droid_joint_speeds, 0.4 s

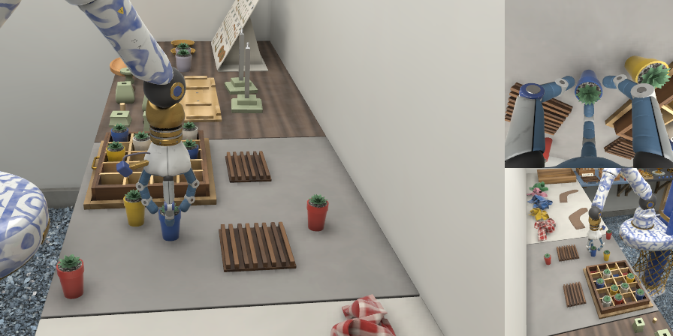R joints 9 34 29 118 -28 35 -53, 445 104 61, -1 0 -100, -4 100 0, 50, tips 0 -33 146, 28 16 146, -28 17 147. Torso joints 542. Base. Camera 477 -896 639, 12 89 -44, 99 -12 2

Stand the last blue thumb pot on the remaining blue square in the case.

[0.00, 0.01, 0.00, 0.00, -0.02, -0.01, 0.02, 0.70, 0.000, 0.012, 0.000, -0.008, -0.004, 0.000, 0.008, -0.006, 0.000, 0.000, 0.000, 0.000, 0.000]
